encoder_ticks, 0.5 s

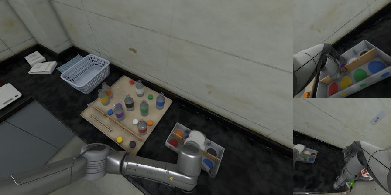R joints 81 56 -44 100 -113 96 -126, 631 -152 1206, 0 0 -100, 100 0 0, 104, tips 9 -10 133, 25 112 135, 7 113 135, -11 113 131. L joints 39 13 -44 76 -6 -79 73, 746 108 808, 13 4 -99, -92 -37 -13, 13, tips 15 -30 134, 16 -71 136, 7 -47 73, -11 -43 68. Torso joints 745. Base. Camera 451 71 1470, 33 50 -80, 81 -58 -3
2974,2690,1550,3189,763,3145,616,104,9,-10,133,25,112,135,7,113,135,-11,113,131,2491,2200,1550,2918,1983,1154,2878,13,15,-30,134,16,-71,136,7,-47,73,-11,-43,68,745,0,0,2048

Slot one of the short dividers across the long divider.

2974,2690,1550,3189,762,3145,617,104,9,-10,133,25,112,135,7,113,135,-11,113,131,2449,2278,1606,3142,2022,1020,2806,13,15,-30,134,16,-70,135,7,-47,80,-11,-43,72,746,0,0,2048
